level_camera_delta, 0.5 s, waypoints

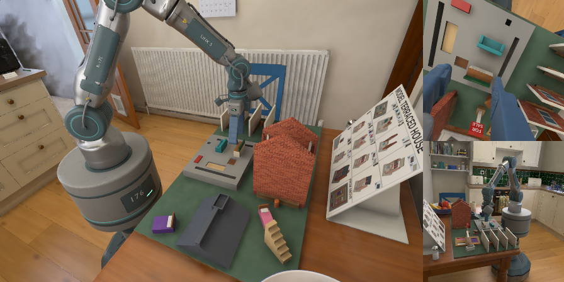R 63 474 724, 0 100 0, 35 0 94, 76. Base. Camera 1341, -5 57 82, 100 9 0

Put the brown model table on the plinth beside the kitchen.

R523482492499428500466
